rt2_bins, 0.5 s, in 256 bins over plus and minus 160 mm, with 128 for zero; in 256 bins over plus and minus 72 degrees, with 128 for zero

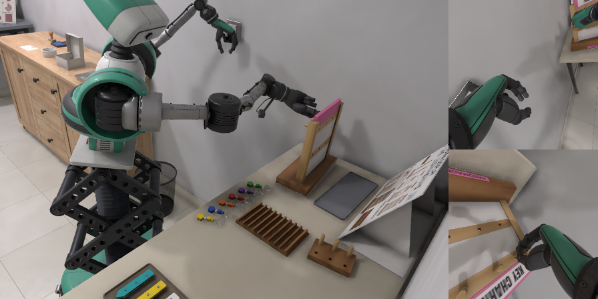R 727 -10 227, 71 -70 -4, 56 60 -57, 1, tips 16 38 123, 24 52 125, 6 56 125, -11 43 56, -22 42 51. L 445 424 331, 6 -2 -100, -100 5 -6, 21, tips 15 -29 124, 24 -65 125, 7 -65 125, -10 -40 66, -22 -39 59. Base. Camera 192 -1067 738, 16 84 -52, 99 -14 6

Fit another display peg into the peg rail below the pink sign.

0 130 126 129 128 128 128 255 128 128 128 128 128 128 127 127 127 128 128 128 128 128 128 128 128 128 128 128 128 200 128 128 128 128 128 128 128 128 128 128 128 128 128 128 128 128 128 128
